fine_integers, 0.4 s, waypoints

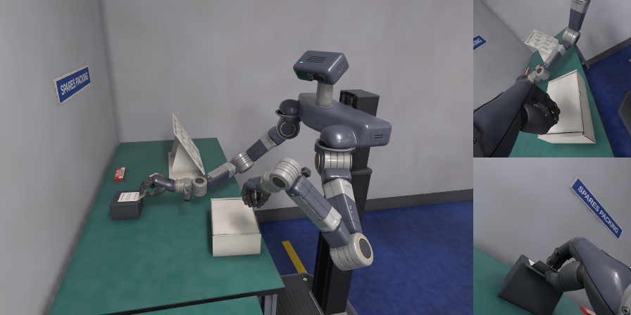R 740 -134 908, 84 -7 -53, 53 -5 85, 0, tips 15 43 123, 24 55 124, 6 54 125, -10 40 61, -21 40 55. L 337 217 1019, 6 -20 -98, -26 94 -21, 0, tips 14 -43 123, 22 -52 126, 4 -51 125, -13 -51 121, -28 -53 109. Base. Camera 596 1090 1552, -19 -91 -38, -98 20 1
73957,-13388,90818,16641,15284,8478,0,1538,4291,12295,2357,5450,12407,624,5431,12534,-969,3997,6104,-2092,3953,5523,33743,21743,101921,-4096,30683,-3246,0,1422,-4272,12300,2161,-5182,12558,435,-5088,12484,-1287,-5113,12121,-2782,-5301,10927,0,0,0

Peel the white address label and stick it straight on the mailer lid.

74973,-13445,94346,16644,15289,8483,33,1632,5086,11954,2269,5043,12286,551,4761,12173,-965,4092,5675,-2111,4054,5260,33720,21759,101941,-4095,30678,-3236,0,1450,-4545,12267,2163,-4968,12554,440,-5071,12478,-1287,-5108,12123,-2785,-5296,10928,-1,6,-1
